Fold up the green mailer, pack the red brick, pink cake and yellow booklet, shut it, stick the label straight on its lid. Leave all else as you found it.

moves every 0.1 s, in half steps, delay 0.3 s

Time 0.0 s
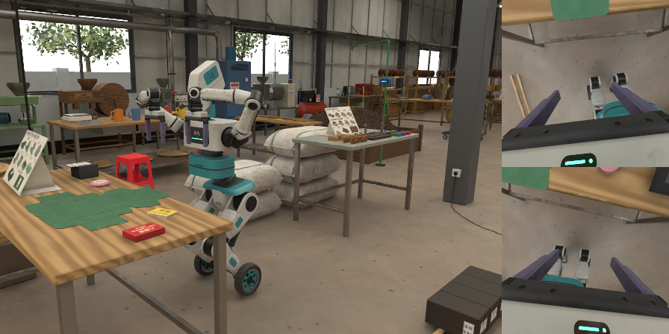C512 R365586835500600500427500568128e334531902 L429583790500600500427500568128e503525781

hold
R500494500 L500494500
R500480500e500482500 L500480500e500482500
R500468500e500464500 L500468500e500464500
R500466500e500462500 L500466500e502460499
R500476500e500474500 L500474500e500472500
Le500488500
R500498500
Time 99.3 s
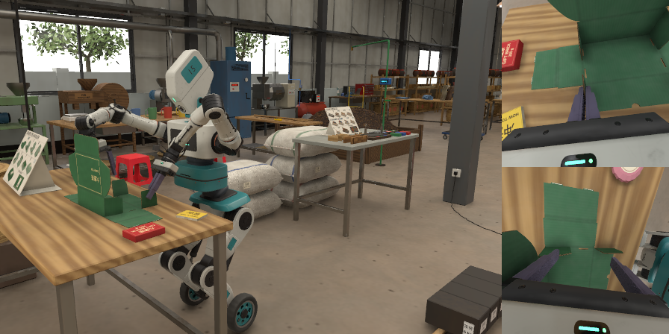C512 R328612715516598513573479565127e327542781 L387625686457579456428500569003e461526677

hold
L499502496504500493500e504504496
L496500493512498486500e515512486
L493502490521498478500e518516484
L492502486526498473500
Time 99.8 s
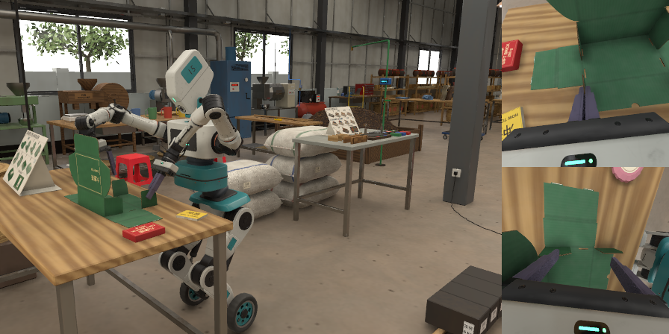C512 R328612715516598513573479565127e327542781 L387625686457579456428499570002e461526677

L488502481532498467500
L487506480537498463500
L484508480540498460500
L482514478538498459500
L480518478534498463500
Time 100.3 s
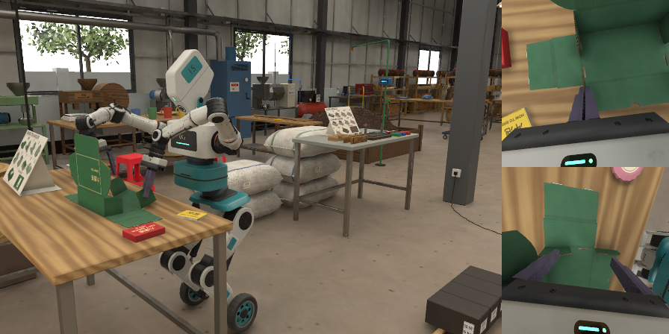C512 R328612715516598513573480565128e327542781 L385623683478595478429500570002e465529673

L477524475527498470500
L474530472516500482500
L469536466
L465546462
L465554462
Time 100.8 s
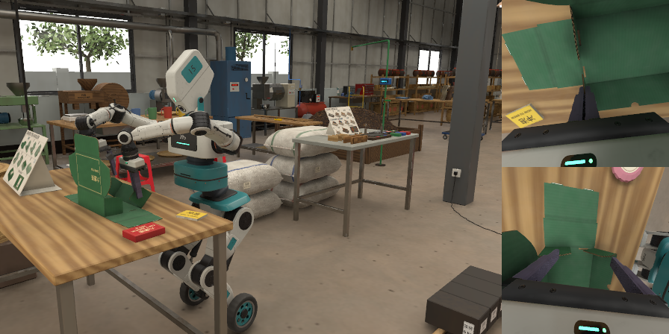C512 R328612716515598513573480566128e327542781 L380622679513598514428500570002e447542672

L466560463
L469562466
L473564471
L480558478
R503516500 L486550485
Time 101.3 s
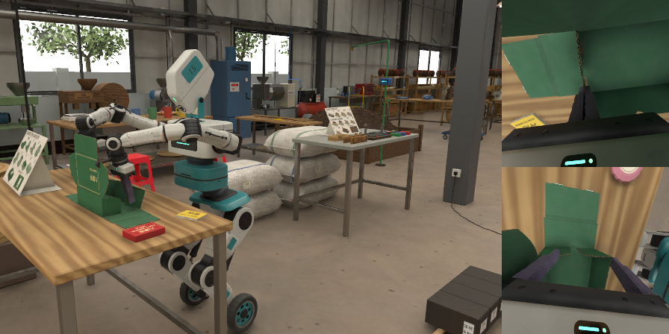C512 R328612716515598513573480565128e327542781 L375625673515597517429499570002e437550674

hold
hold
hold
hold
hold
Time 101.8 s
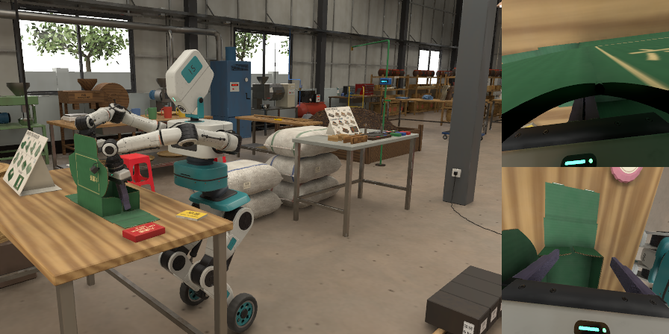C512 R328612716515598514573479565127e327542780 L371631669514598515428500570002e433554675

hold
R504522502500500500500
R504528502493502507500
R503530503493504510500
R501532501493504510500
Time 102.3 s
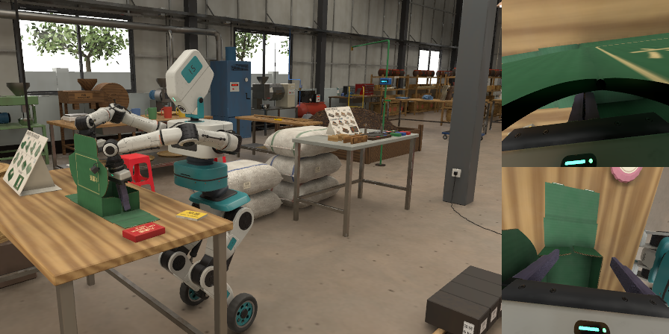C512 R328612716515598513573480565127e327542780 L370632669513598514428500569002e434554674

R500538503490502515500
R498542504487502518482 L500526500497500503518
R497536503493502510500 L500520500
L500514500
L500508500
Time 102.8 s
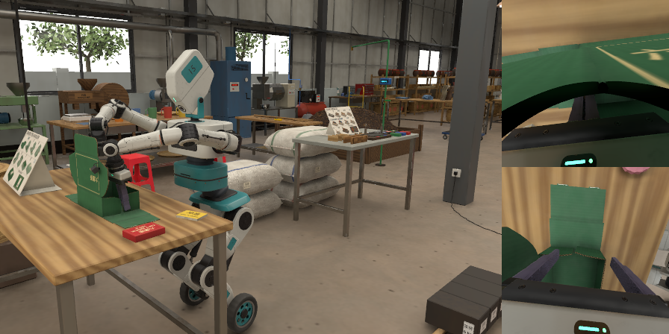C512 R329616716498600497576504564127e325537790 L370632669513598514428500569002e434554674

L499492499e508482500
L496448496493502507500
L497418497490504510480
L500408492490504510500
L505416482491504508500
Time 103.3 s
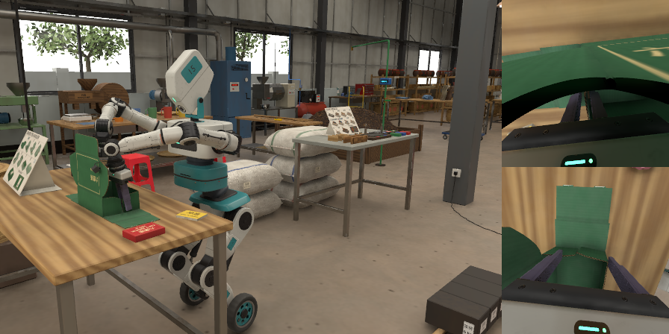C512 R328618715492599492576511564112e324535793 L371630669512599512428500569020e435552674

L514448454491504511500
L527482426490502512500e554484482
L534500411487500512500
L536506406487500512500
L536514406487500512500
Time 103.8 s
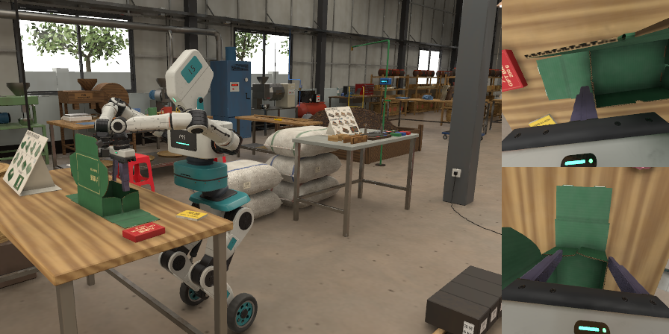C512 R328618715492599492576511564112e324535793 L373610661501600502431500572000e444540674

L536524409490500510500
L536534418
L537544422
L536556431501500499500e503530486
L532564437503500497500e498536489
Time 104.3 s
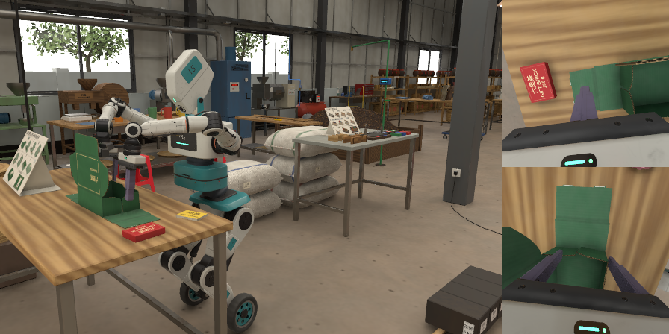C512 R328618715492599492576511564112e324535793 L384613636491599491431500572000e460542667

L518576461e496550484
L506582483e498548486
L499552496e500530492
L497518500e500508497
Le500498500
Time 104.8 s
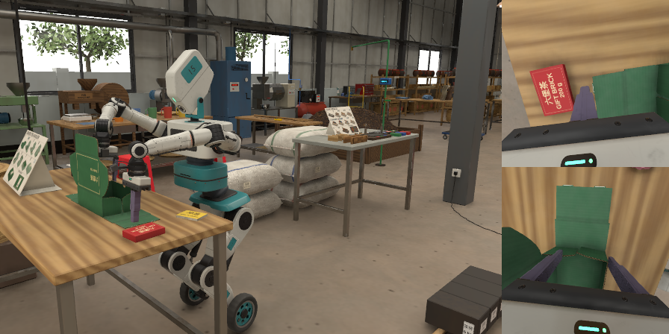C512 R328618715492599492576511564112e324535793 L392631621492599493431499572000e461553663

R505522509 L499502499
L497502500
L493504504
L488506511
L484506515
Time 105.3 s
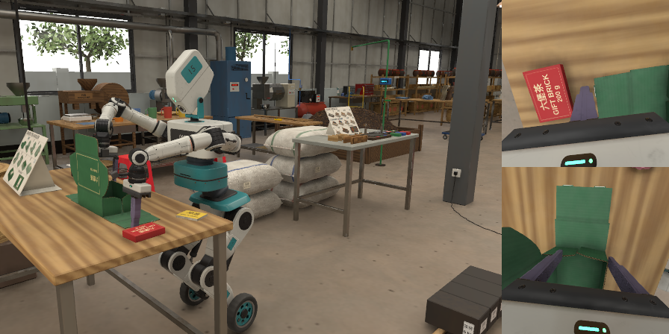C512 R328618715492599492576511564112e324535793 L392635621492599493431500572000e461556662

L481506518
hold
L491504508
L493494507
L491480508
